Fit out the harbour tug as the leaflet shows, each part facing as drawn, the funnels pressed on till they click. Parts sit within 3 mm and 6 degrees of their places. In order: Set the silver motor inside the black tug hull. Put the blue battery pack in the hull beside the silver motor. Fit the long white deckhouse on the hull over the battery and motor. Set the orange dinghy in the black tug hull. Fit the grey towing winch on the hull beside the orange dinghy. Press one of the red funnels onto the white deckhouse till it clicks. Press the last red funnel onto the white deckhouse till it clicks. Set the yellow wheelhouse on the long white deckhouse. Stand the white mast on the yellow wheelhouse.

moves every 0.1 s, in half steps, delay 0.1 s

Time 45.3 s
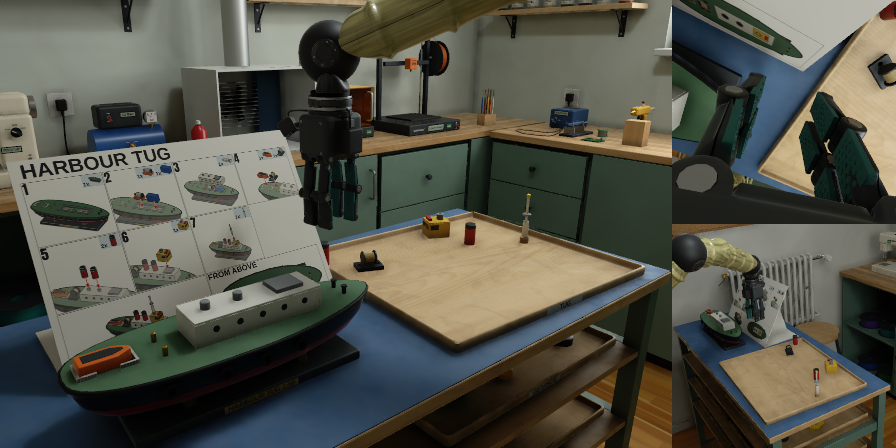C518 R500560455499600500570500571044e609462428

R551506598500544500500e526510514
R543510601500546500500e518518517
R537518598502544499500e504522517
R529540587502538499500e493528519
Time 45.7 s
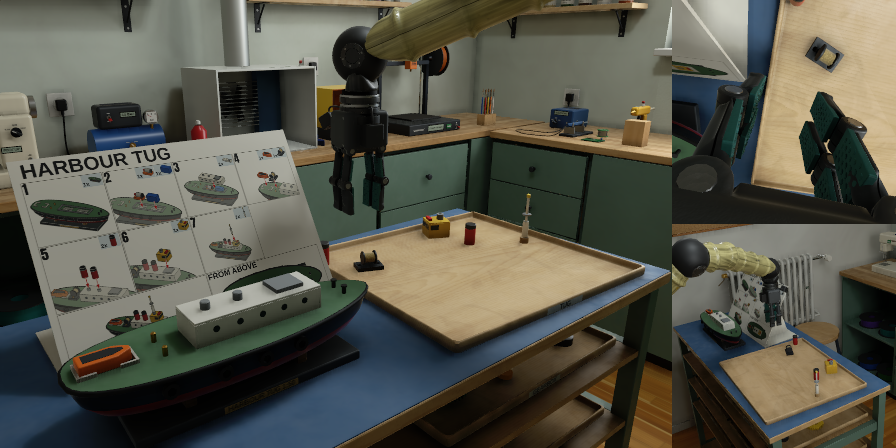C518 R511562477499600499590501543044e615465431

R520560566502530499500e487530521
R514568539502520499500e485530517
R505562518502510499500
R502546503
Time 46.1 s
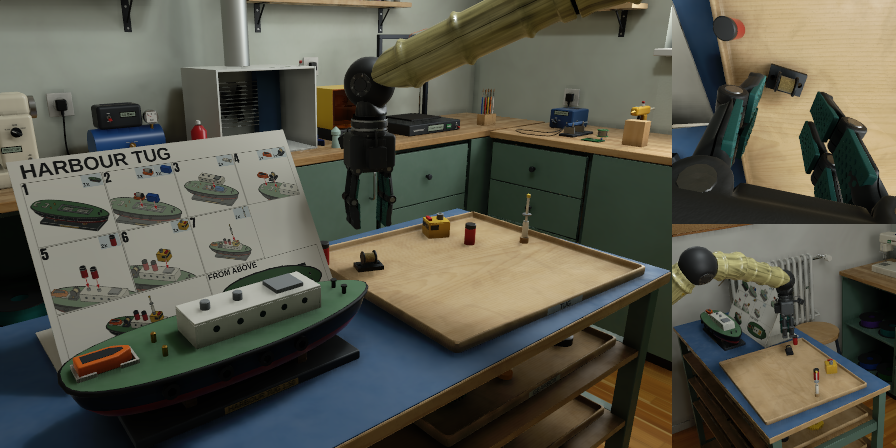C518 R516575490500600499597500525044e613471435

R499528498
R499514496501500502500
hold
R499498498
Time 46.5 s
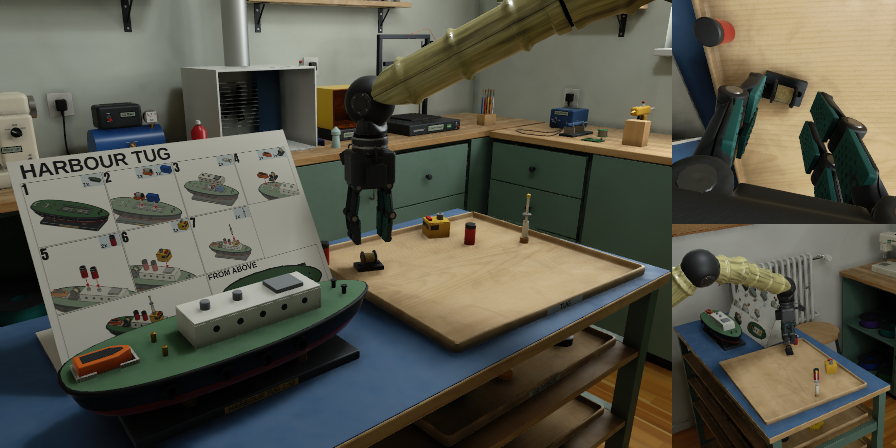C518 R516581490500600500597500524044e612474437

hold
R499500498
R499512498
R500526500500498500500
R500538500
